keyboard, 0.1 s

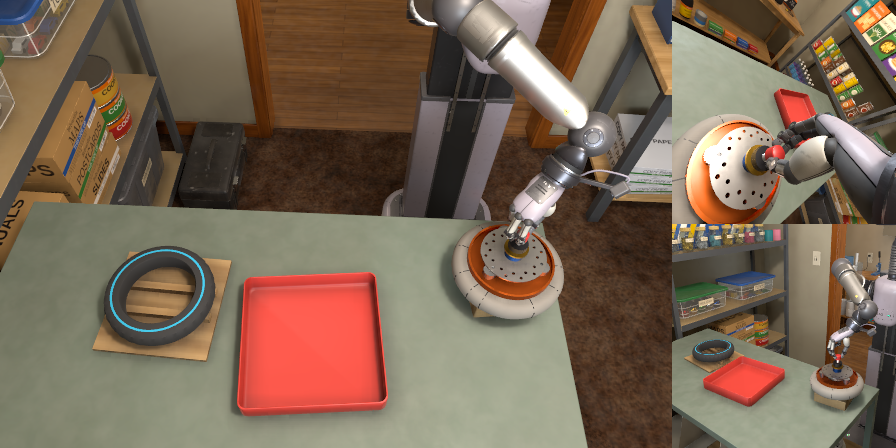R 326 792 544, 0 100 0, -81 0 -58, 13, tips 12 26 104, 20 51 105, 4 52 105, -9 37 46. Base. Camera 984, 0 81 58, 100 0 0

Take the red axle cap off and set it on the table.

> a1 r4 x13 thumb 0 -2 2 middle 0 1 1
